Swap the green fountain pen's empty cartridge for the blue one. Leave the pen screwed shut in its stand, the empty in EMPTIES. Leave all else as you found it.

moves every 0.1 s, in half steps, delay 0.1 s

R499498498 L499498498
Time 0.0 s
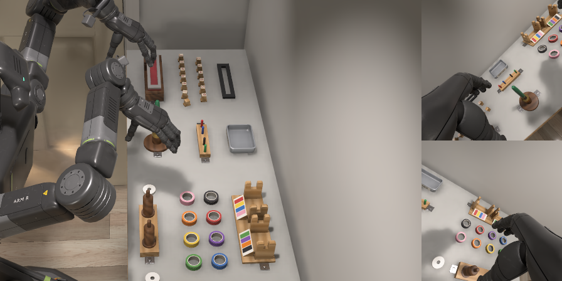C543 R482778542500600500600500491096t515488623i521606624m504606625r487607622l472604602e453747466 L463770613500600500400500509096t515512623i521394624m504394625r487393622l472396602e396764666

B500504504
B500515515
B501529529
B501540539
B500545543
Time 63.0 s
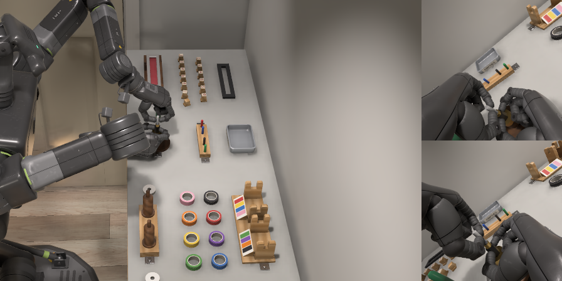C543 R484824605544526586589500454003t518534606i518558608m506545562r490543555l478542551e467763527 L484817603507600501401507491000t517465606i519446608m506457572r490459564l479461558e429752673

Lm500500497r500500497l500499498
hold
Rt499510496i503487491m500499501r500500501 Lt501496499i501504499r500499498
Rt501519490i505480484m500499502r500499502l501499501 Lt501491496i502508496m500500499l500500499
Rt502526483i506475477r500499501 Lt502485492i503513491m500499498r500499498l500499498
R499502497m500501500 Lt502482489i503516488m500500497r500499497
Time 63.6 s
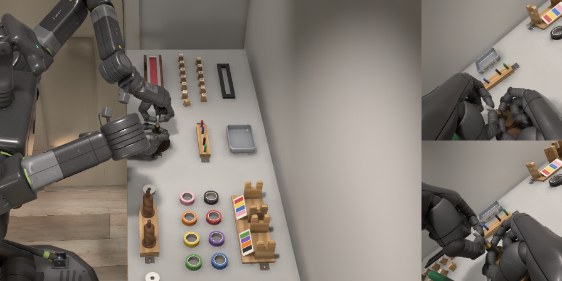C543 R484824605544526586589500454002t518534606i518557608m506544564r490543557l478542551e467763527 L484817603507600501401507491000t518464606i520447608m507457569r490459561l479460555e429752673

Rt503527483i507474477m500501499r499501499 L499496497m500500497l500499498
R499504497l500500499 L499492497t502485492i502514491m500500497r500499497l500499498
L498490499t502486492i503513491m500500497
R499506497 L498488499t503483490i504516488m500499498l500499498
R499508497e497498507 L499486497t503480487i504519485m500499498r499499499
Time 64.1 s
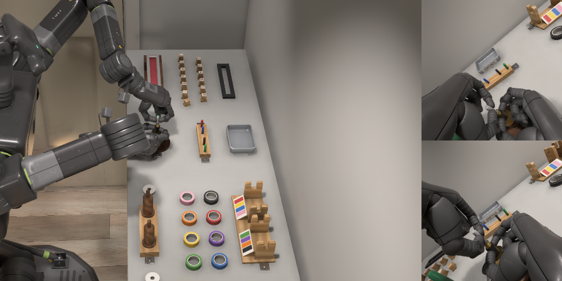C543 R484824605544526586589500454002t518535606i519558608m506545563r490543556l478541551e467763527 L484817603507600501401507491000t517464607i519447609m507456564r490458557l478458552e429752673

Re496498509 L499484497t503478484i505521482
L499482497t504476482i506523479
L499482497t505474479i507525476
L502480496t505473477i507526474
R497508496 L499478497t505470476i507528473
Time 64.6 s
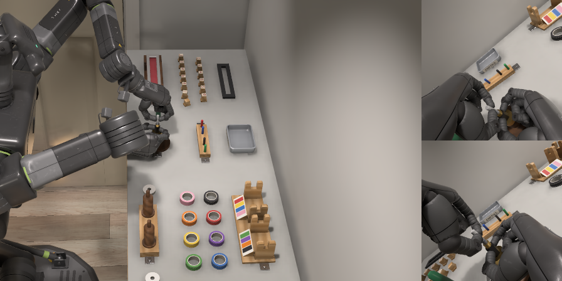C543 R484824605544526586589499454002t518535606i519558608m506545563r490543556l478541551e467762528 L484815603507600501401507491000t518463607i519446609m507455563r490457556l478458551e428750673

L496490498t504472479i507527475
R499504497 L498488499t504476483i506525479m500499499r500499498l500500499
L498486499t503480486i505522482m500499498l500499498
Re505506494 L498484499t502484490i504518487
L499482497t502485491i504517488l501500500
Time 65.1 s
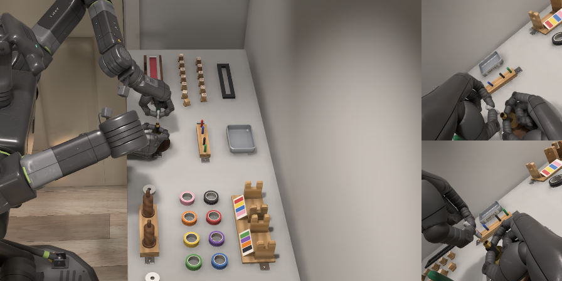C543 R484824605544526586589499454002t518535606i519558608m506545563r490543556l478541551e467762528 L484811603507600501401507491000t518463607i519446610m507454561r490456555l478457550e427749673

Lm500500501r500500501
L499494497
hold
hold
R499500497 L527490499
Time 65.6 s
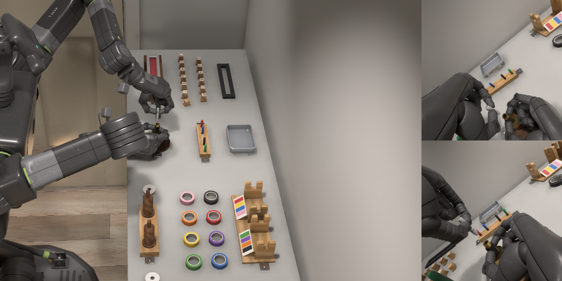C543 R484824605544526586589500454002t518535606i519558608m506545563r490543556l478541551e467762527 L484809603507600501401507491000t517463607i519447610m507454562r490456555l478457550e426749673

R499496497t501521488i505478483 L556486502
R499496497t500507497i501491496e503502493 L582494503e525504485
Rt500499500i500501500e503504493 L593506504497500501500t502483489i504518486m500501501l500501501e532508480
Rt500499500 L601514506493500501500e538520480
Rt500498500i500502500 L607520508486502502500t503480488i505520484e538530485
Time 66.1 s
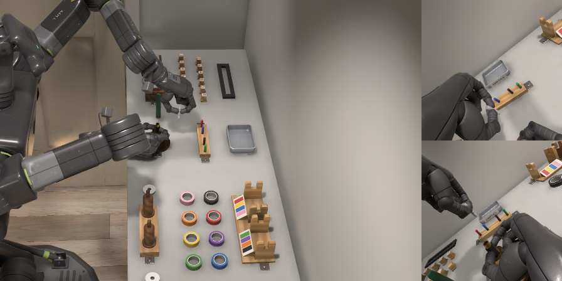C543 R484824604544526586589500454004t518533606i518559608m506545563r490543556l478541551e467763526 L505809604506600499401505491000t517463607i519447610m507455563r490456556l478458551e434751669

Rt500498499i500502499 L608524509479502503500t503477485i505522481e540540486
R498496499t500494499i499507499m500499502r500499501l500499501 L608524511476500504500t504475482i506524478e541544484
R496488498t499491501i499509499m500499505r500500503l501498503e502500492 L606528510476500504500t505472479i507526475e542546478
R497480496t499494500i499507500m500500506r500499504l501498505e505502485 L602532508476500504500t505470477i507528472
R497474496t499498501m500500506r501497505e509504476 L592538506480500504500
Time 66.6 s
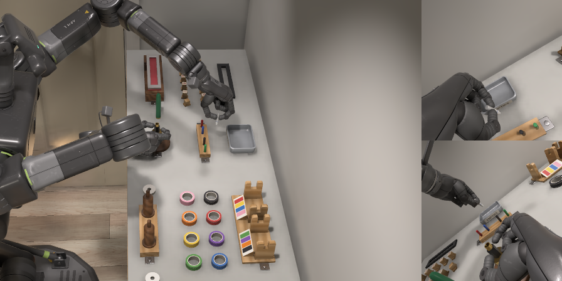C543 R484822605544526586589500454017t517525606i517568607m506544567r490543559l479539553e468763525 L533817607500598479400498491000t518463607i519446610m507455563r490456556l478458551e445762663

R498472499t500501500m500500505r500498506e509506476 L577540505484498501500t505471477i508528472
R498470499m500499505l500501503e507500477 L560536504
R498474499t500501500l500500503e504500482 L545528503496500498500
Rr500500502e502500492 L523516498498500499500
R496496498 Lt505473479i508528473
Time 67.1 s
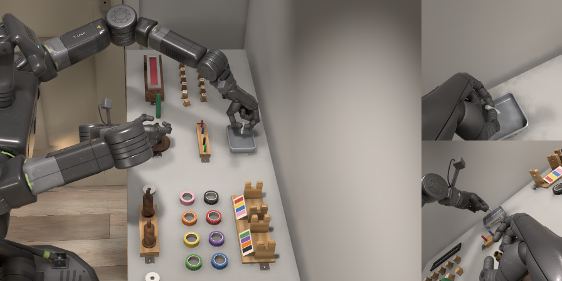C543 R484817605544526586589500454015t517526607i517568607m506544574r490540565l478539558e469763520 L547826608499596471400496491000t517462607i519446610m507455563r490456556l478458551e453771655

R498498499l501500501 Lt504477483i507525478m500499499r500500499l500499499
Lt503480487i506522482m500499498r500499498
Lt502484490i504519485
Lt502485491i504518487r500500499
L498506499m500500501r500501501
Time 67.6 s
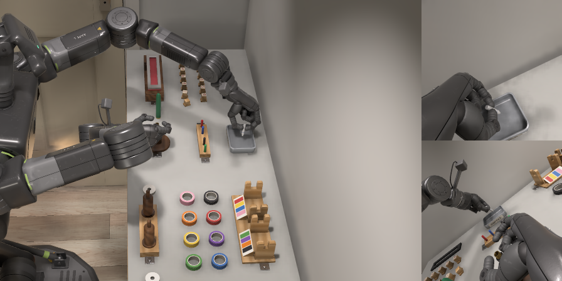C543 R484817605544526586589500455015t517526607i517568607m506544574r490540566l479539559e469763520 L548826608499596471400496491000t517463607i519446610m507454561r490456554l477457550e453771655

L499522502
L500532504
L499528502
L498520499
L497510496
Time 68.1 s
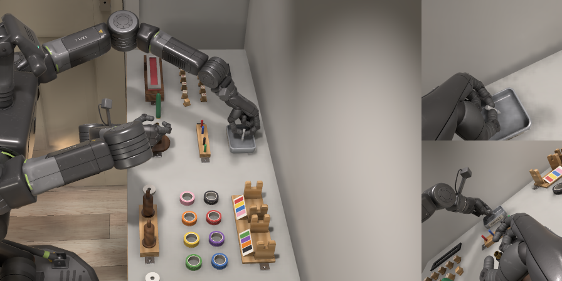C543 R484817605544526586589500455015t517526607i517568607m506544574r490540566l479539559e469763520 L548833608499596471400496491000t517463607i519446610m507454562r490457555l477457550e454775656

L497504496t501492496i502510494
Lt500499500i500501500
Lt500501500i500499500
Lt500502500i500498500
L498496499t500502499i500498499
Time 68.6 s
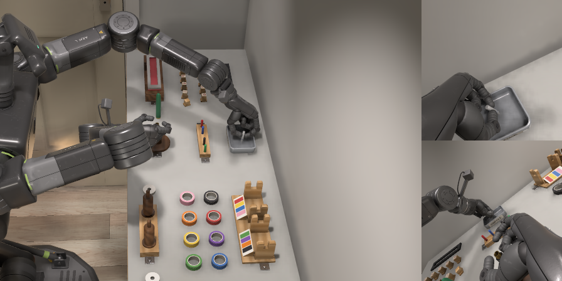C543 R484817605544526586589500455015t517526607i517568607m506544574r490540566l479539559e469763520 L548833608499596471400496491000t517465608i519445610m507454562r490457555l477457550e454775656

Lt500503499i499497499
Lt501507500i499491499m500501505r500501502l501502503
Lt500505500i499493499m500501506r500502506l501503506
Lt501502500m500502508r500502504l501503507
Lt500499499m500501507r500502507l500500504
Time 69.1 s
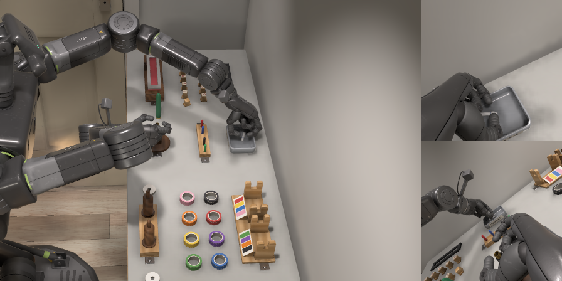C543 R484817605544526586589500455015t517526607i517568607m506544574r490540566l479539559e469763520 L548833608499596471400496491009t517470607i518437609m507456568r490459560l478460555e454775656

Li500500499l500500503
Li500501499m500500504r500500504
Lr500500502
Lr500500502l501500501
Ll501500501
hold
Ll500501501
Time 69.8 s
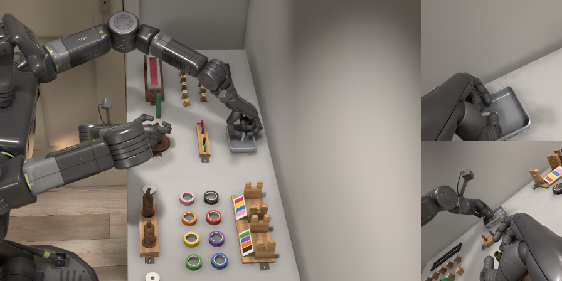C543 R484817605544526586589500455015t517526607i517568607m506544574r490540566l479539559e469763520 L548833608499596471400496491007t518469606i518437608m507456574r490460566l479460559e454775656

L497484496t500502500i500498500
L497458496
L485438499505500498500
L459432503516500494500e475446519
L427446505528500493500e461434530
L400470506535500492500e450434536
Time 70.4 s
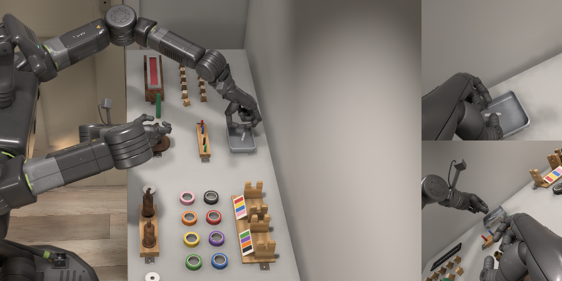C543 R484817605544526586589500455015t517526607i517568607m506544574r490540566l479539559e469763520 L543822609502598478400500491010t518471606i518435608m507456574r490460566l478461559e448765660

L390494508535500492500
L396504511527500495500
L421518509516500499500
L454536505
L478538499502500501500
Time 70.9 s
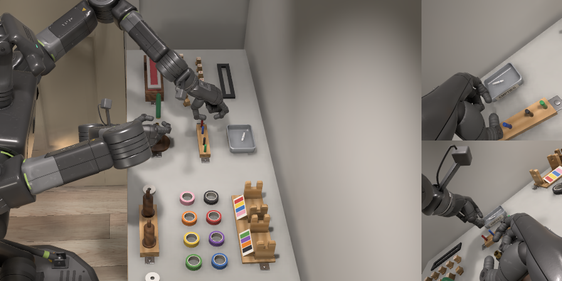C543 R484817605544526586589500455015t517526607i517568607m506544574r490540566l479539559e469763520 L519822613507600501401507491010t518471606i518435608m507456574r490460566l478461559e439759668

L492522498
hold
hold
hold
L499508497e502496496
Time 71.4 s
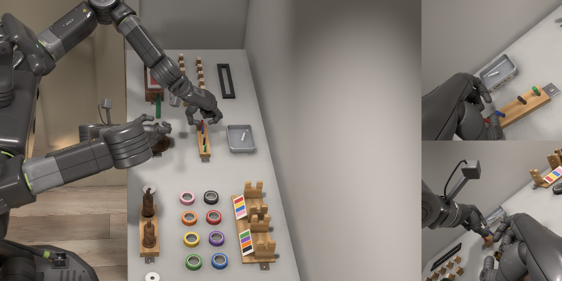C543 R484817605544526586589500454015t517526607i517568607m506544574r490540566l479539559e469763520 L517826613507600501401507491010t518471606i518435608m507456574r490460566l478461559e439760669

L499520497
L499524497
L499520497
L496516498
L498510499
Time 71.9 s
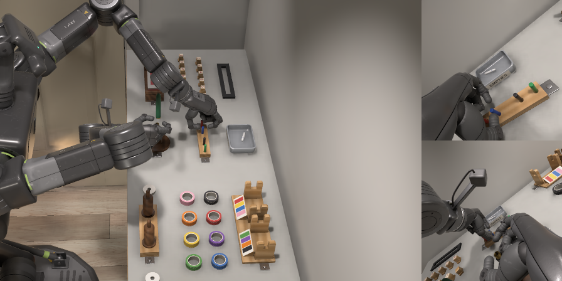C543 R484817605544526586589500454015t517526607i517568607m506544574r490540566l479539559e469763520 L518832613507600501401507491010t518471606i518435608m507456574r490460566l478461559e440762668

L498504499
hold
hold
Lt500497500i500503500
Lt500495500i500505500
hold
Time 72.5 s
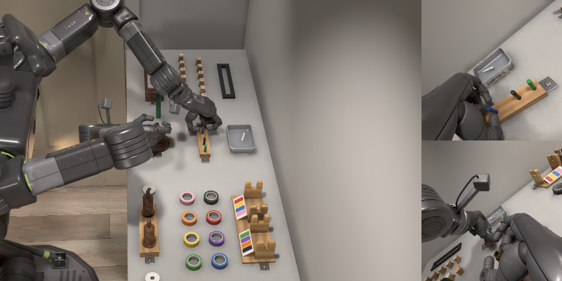C543 R484817605544526586589500455015t517526607i517568607m506544574r490540566l479539559e469763520 L518833613507600501401507491009t518470606i518436608m507456574r490460566l478461559e440762668

Li501505500
Li501505500
Lt500499500i501505500
Lt500498500i500505500
Lt500497500i500505500
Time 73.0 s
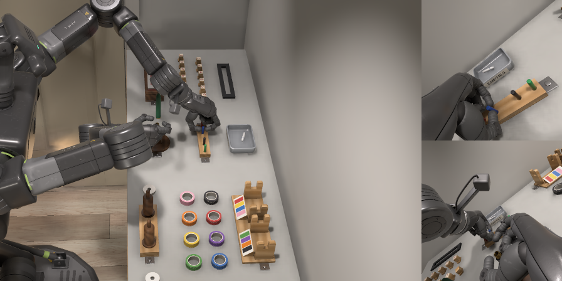C543 R484817605544526586589500455015t517526607i517568607m506544574r490540566l479539559e469763520 L518833613507600501401507491000t518466606i519444608m507456574r490460566l478461559e440762668

Lt500499500i500505500
Lt500499499i500502499m500500499r500500499
Lt501497497i501503497m500500497r500500497l501499498
hold
L499498497t501494498i501504498m500500497r500500497l501499497
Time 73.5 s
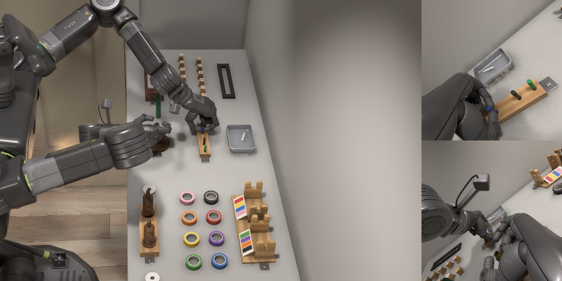C543 R484817605544526586589500455015t517526607i517568607m506544574r490540566l479539559e469763520 L518833613507600501401507491000t518465606i519447608m507456572r490460565l479461558e440762668

Lm500500497r500500497
Lm500500497r500500497l500500498
Li501505498m500500497r500500497l500500498
Li501505497m500500497r500500497l500500498
Lt500494497i501506496m500500497l500499498
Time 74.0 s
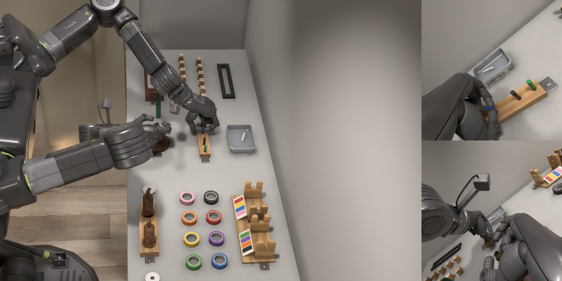C543 R484817605544526586589500455015t517526607i517568607m506544574r490540566l479539559e469763520 L518833613507600501401507491000t518464606i519446608m507456568r490460560l479460555e441762668

L498492499t501492496i501509495m500500497r500499498l500499498
L498484499m500500497r500499498l500499498
L497476496t501494497i501506496l500499498
L497470496500502500500t501496498i501504497m500499498r499499498
L496454498500508500500m500499500
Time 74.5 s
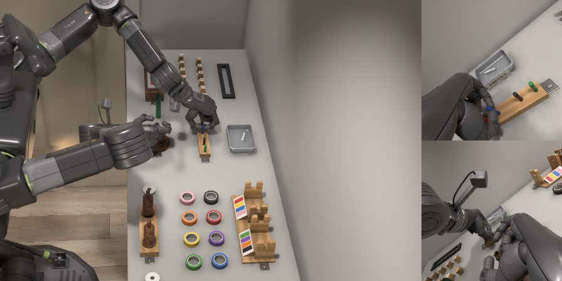C543 R484817605544526586589500455015t517526607i517568607m506544574r490540566l479539559e469763520 L517830613507600501401507491000t517464607i519447608m507456564r490459557l478459552e440761668

L495440497500518500500r499498500
L483440494500544500500e465482523
L471448491500570500500e456498537
L465460490500582500500
L466468488500582500500t501494497i501506497
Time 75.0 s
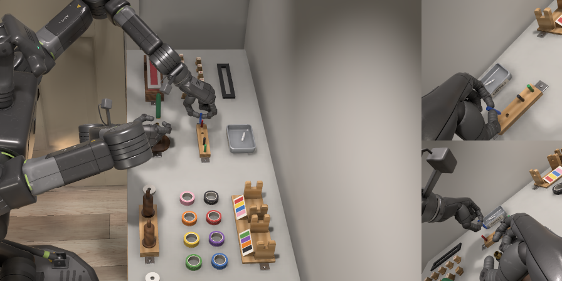C543 R484816605544526586589500455015t517526607i517568607m506544574r490540566l479539559e469763520 L513817611506600498404507528000t518464606i519446608m507455564r490457557l478458551e431759676

L464478487500582500500t501493497i501507496m500500499r500500499
L465482486500584500500t501492496i502508495
L464484487500584500500t501491496i502509495
L462484487500586500500e523532493
L460484486500586500500e529524485
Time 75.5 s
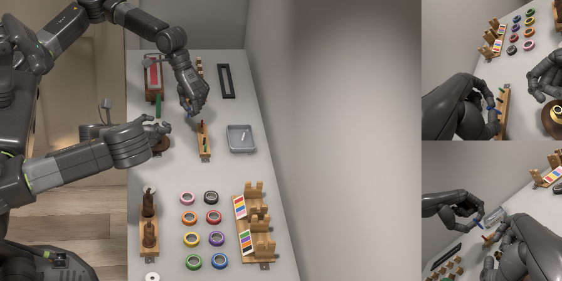C543 R484817605544526586589500455015t517526607i517568607m506544574r490540566l479539559e469763520 L505812609504600494448507585000t517464606i524448608m507455563r490457557l478458551e431769679

L459484483499586502500t502491495e535516477
L455484483499586502500e540514470
L451488481500586500500t501493496i497505497e539508468
L443494480500576500500t501493497e530506474
L447502482502554501500e516502485
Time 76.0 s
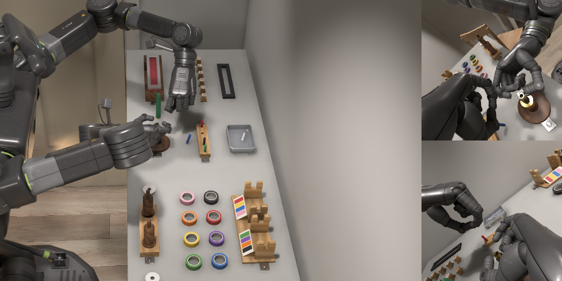C543 R484817605544526586589500454015t517526607i517568607m506544574r490540566l479539559e469763520 L493808605499600493522507597000t517460605i523452606m507455563r490457557l478458551e440772672

L466502488502526501500t502492497e508500493
Li497504498e504502497
hold
L501498498500500500500t502494497i497503498m500499499r500499498l500499499
L499498497t501499500i498500500m500499498
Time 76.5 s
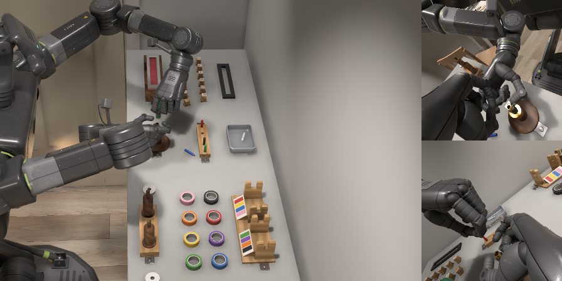C543 R484817605544526586589500455015t517526607i517568607m506544574r490540566l479539559e469763520 L488809603497600494538507592000t516459606i521451607m507455563r490457556l478458551e440772671

Lt501500499m500500501r500500501l501500501
Lm500501503r500501503l501501502
Li501501499m500502505r500501504l501502503
Lr500501503l500501503
Lm500501503l501500501
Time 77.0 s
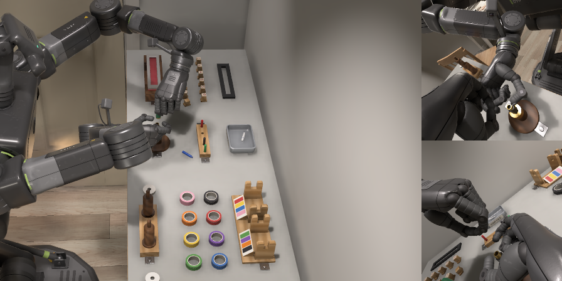C543 R484817605544526586589500455015t517526607i517568607m506544574r490540566l479539559e469763520 L488809603497600493539507592000t516461606i520449607m507456566r490458559l479459553e440772671

R492502485 L500494500t501500500i500498500m500500502r500501501l500500502
R483506466e500492491 L503488504t501506501i499492501m499500504r500500502l501502503
R478508452e493476497 L505486504t501510501i498487501m499500506l500501503
R479508450e490466502 L505484504t500511502i498487501m500500506r500500502
R481494460495502502500e492470489 L504484506t500507500i498492500m500500504r500500502l500500502
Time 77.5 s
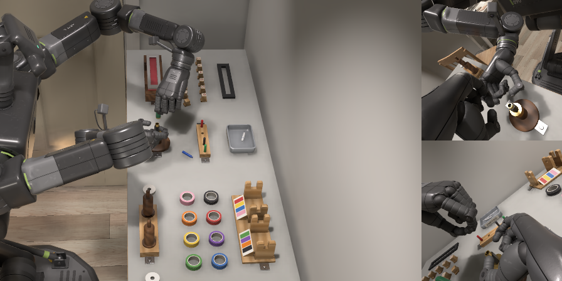C543 R481818598544526586589500455015t517526607i517568607m506544574r490540566l479539559e468759519 L489807604497600493539507592004t517467606i519440608m506457572r490458562l479461557e441771671

R484472473489504506500e499480469 L506486507t500502500r500500502e501498498
R490450480476506513500e491458454 L506486507r500500502l500500502e504496495
R491442481458506522500 L505488504r500500502
R494436484448502526500 L505484504
R495438487444496529500 L502486505r500501501
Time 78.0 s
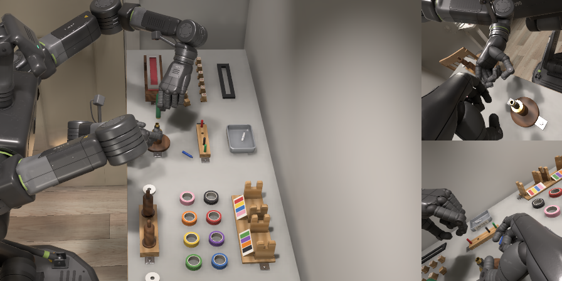C543 R478810591543549576587500451015t517526607i517568607m506544574r490540566l479539559e463744509 L490804606497600493539507592011t517471607i517434608m506457574r490459565l478460559e441770670

R499444488443490531500 L502490505r500501501l501501501
R502448490444484529500
R503450493445478527500
R504450495445472523500 L499498497
R504452495445466518500
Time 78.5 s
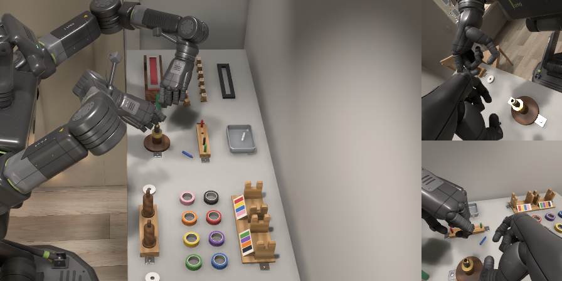C543 R478797588518588544593500463015t517526607i517568607m506544574r490540566l479539559e454732502 L491803607497600493539507592011t517471607i517434608m506457574r490460566l479461560e441770670

R504454495447464515500
R504450495449460509500
R507446494453456507500
R505460494467468504500
R501480494484484501500
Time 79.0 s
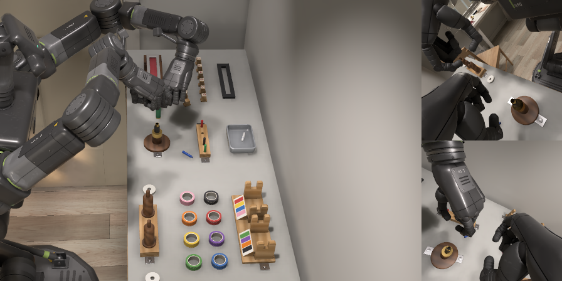C543 R479785586500600504600501496015t517526607i517568607m506544574r490540566l479539559e452729506 L491803607497600493539507592011t517471607i517434608m506457574r490460566l479461560e441770670

hold
hold
R516522499501494498500t500501500i500499500 L497496512
R538546500501482498500t500502500i500499500 L496494527
R551562500500464500500t500503499i500497499 L498492537
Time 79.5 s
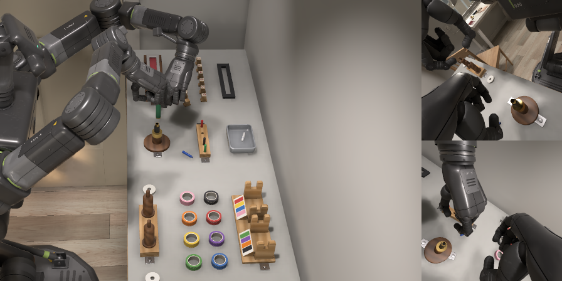C543 R482787585500600500600500503015t517526607i517568607m506544574r490540566l479539559e454732505 L491802609497600493539507592011t517471607i517434608m506457574r490460566l479461560e440770671

R555564497500448500500t500501500i500498500 L499490539
R552562498496440498500i500499500 L497490539
R547558498492438494500t501504499i501496499m500500498r500500498l500500499 L496492536e486496511
R541556502485440491500t500501500i500500501m500500501r500500501l500500501 L496492531
R540556503480444486500t500503499i500497499m500500499r500500499l500500499 L495492524
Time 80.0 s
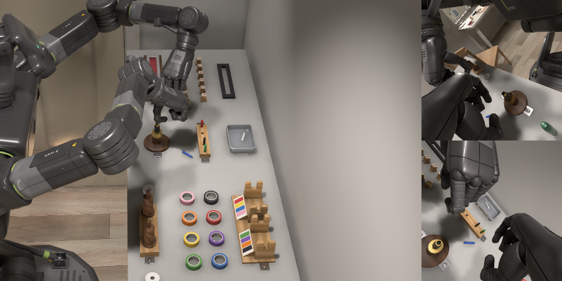C543 R496803585503600495587500550010t517530606i518565607m506544573r490540565l479539559e465747497 L491801619497600493538507592011t517471607i517434608m506457574r490460566l479461560e437770674

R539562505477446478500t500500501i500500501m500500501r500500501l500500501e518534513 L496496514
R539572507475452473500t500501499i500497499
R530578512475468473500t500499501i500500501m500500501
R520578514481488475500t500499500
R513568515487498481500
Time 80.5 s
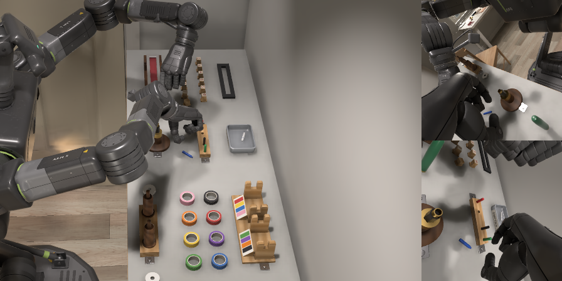C543 R506822588527594478562501579008t517531606i518563607m506543574r490540566l478539560e469755504 L491801622497600493539507592011t517471607i517434608m506457574r490460566l479461560e436770675

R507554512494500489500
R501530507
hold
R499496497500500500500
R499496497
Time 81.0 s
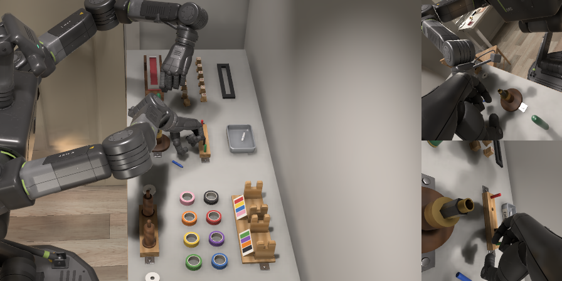C543 R508832590533591474561500579009t517530606i518564608m506544574r490540566l478539560e470759509 L491800622497600493539507592011t517471607i517434608m506457574r490460566l479461560e436770675

hold
R495498496
R482494476502500501500
R468492454505502504500
R460494439506502507500 L497496496
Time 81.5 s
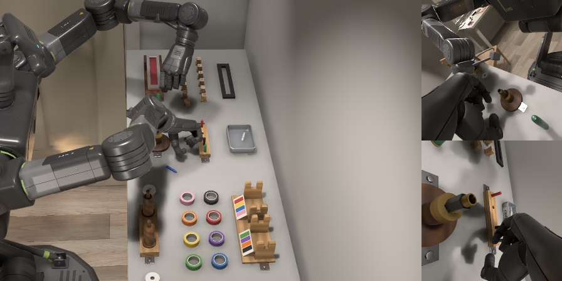C543 R505831586532591475562500579009t517530606i518564608m506544574r490540566l478539560e469758504 L491801622497600493539507592011t517471607i517434608m506457574r490460566l479461560e436770675

R457500436506500510500
R462508445506500507500
R469514457504500506500
R482512478
R493504492
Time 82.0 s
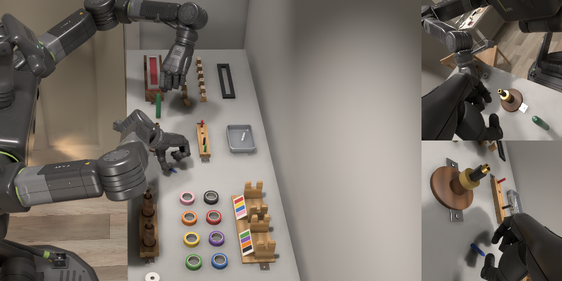C543 R497833574527594479562500579009t517530606i518564608m506544574r490540566l478539560e469758491 L491800622497600493539507592011t517471607i517434608m506457574r490460566l479461560e436770675

hold
hold
R501508498500498500500
R501518498500494500500
R501524498500494500500
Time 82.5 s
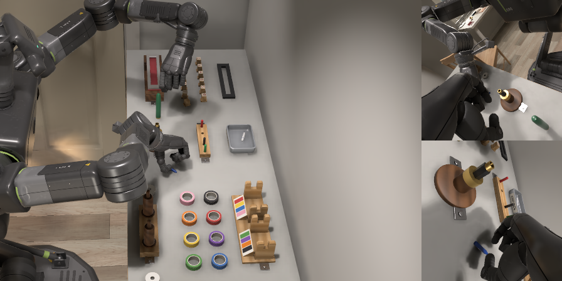C543 R497835574527594479560501580009t517530606i518564608m506544574r490540566l478539560e469759491 L490800622497600493539507592011t517471607i517434608m506457574r490460566l479461560e436770675

R501520498
R498514499
R498506499
R498502499
hold
hold
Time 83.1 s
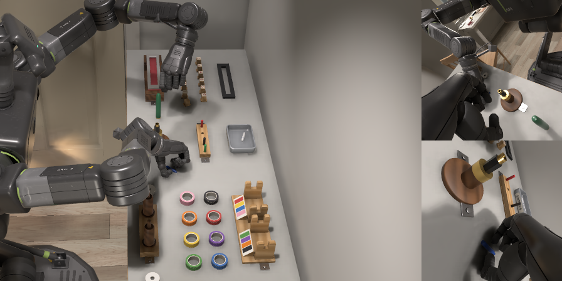C543 R497839574527594480559500581009t517530606i518563607m506544574r490540566l478539560e470762491 L491800622497600493539507592011t517471607i517434608m506457574r490460566l479461560e436770675

Rt500502500i500498500
Rt500505500i500496500
hold
Ri500496501
R497500496t500502500i500496501
Ri500496501
Rt500502500i500496500
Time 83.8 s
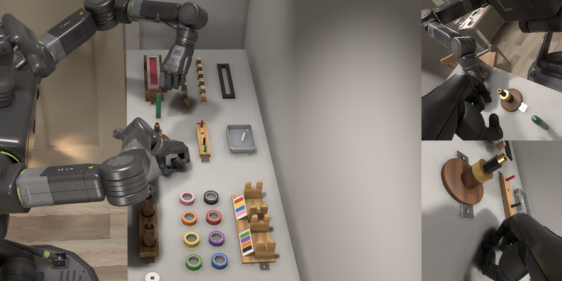C543 R497839574527594480559500581001t517535606i518558607m506544574r490540566l478539560e470762491 L490800622497600493539507592011t517471607i517434608m506457574r490460566l479461560e436770675

Rt500502500i500495500
Rt500503500
Rt500503500i500496500
Rt500500499i500499500
Rt501502498i501497498m500500498r500500498l500500498
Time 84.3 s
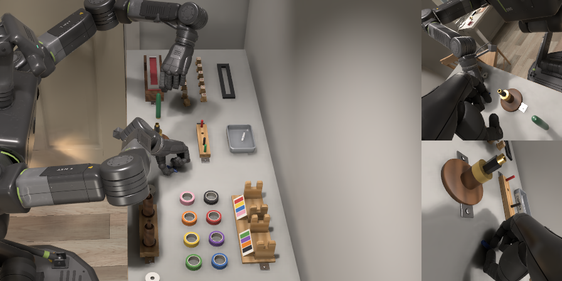C543 R497839574527594480559500581000t517537607i519555608m506544574r490540566l478539560e470761491 L490800622497600493539507592011t517471607i517434608m506457574r490460566l479461560e436770675

Rm500500497r500500497l501500497
Rt501504498i501496498m500500497
Rt500504498m500500497r500500497l501501497
Rm500500497r500500497
Rm500500497l500500498
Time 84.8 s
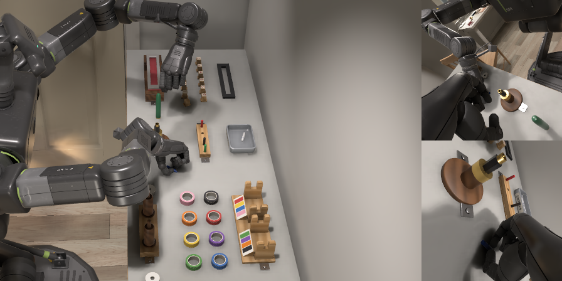C543 R498839574527594480559500581000t518536606i519555607m507544570r490540562l479540555e470762491 L491800622497600493539507592011t517471607i517434608m506457574r490460566l479461560e436770675

Rm500500497r500500497l500500498
R497496496
R497490496m500500497r500501498l500501498
R497484496t500503499i500497499m500501498
R498480499t500502499i500498499r500502499l500501500
